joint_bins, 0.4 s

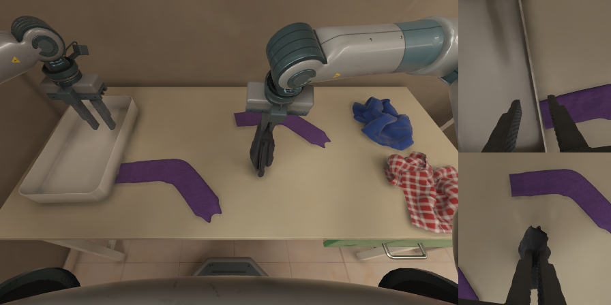R joints 93 31 -86 134 -104 99 -73, 500 -104 1014, 34 -4 -94, -10 -100 0, 8. L joints 79 63 -76 108 -94 96 -135, 556 397 956, 0 0 -100, 0 -100 0, 41. Torso joints 706. Base. Head 0 55. Camera 128 2 1420, 57 0 -82, 0 -100 0

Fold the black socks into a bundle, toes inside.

131 121 130 128 122 129 124 17 129 128 127 128 128 127 128 82 128 128 128 128 128 128
